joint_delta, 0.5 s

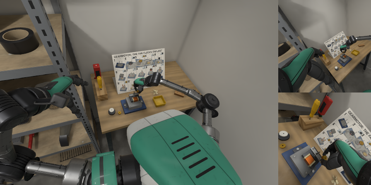R joints 99 39 -78 104 71 -72 36, 545 -35 124, 0 0 -100, 86 50 0, 4, tips 14 35 124, 15 62 125, 7 45 63, -10 43 56, -22 42 51. L joints 120 71 -28 112 114 -110 52, 278 255 457, 14 -37 -92, -96 17 -22, 96, tips 15 12 123, 21 -106 124, 4 -106 125, -13 -107 122, -28 -104 102. Torso joints 212. Base. Camera -25 159 850, 59 -21 -77, -21 -97 11

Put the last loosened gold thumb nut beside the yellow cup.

R525495505489525484494496t501504499i501496499m500499502r500499502l501499501 L497502500502500502499500 T501 B500500500
